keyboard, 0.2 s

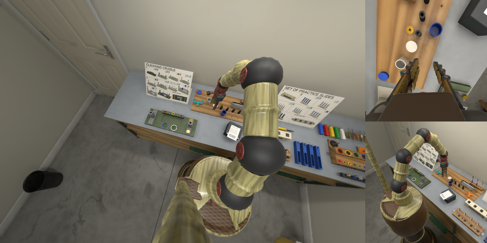R 264 892 525, -1 100 -1, 4 -1 -100, 43. Base. Camera 1016, 0 92 39, 100 0 0

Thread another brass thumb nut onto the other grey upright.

> d47 r1 w25 q13
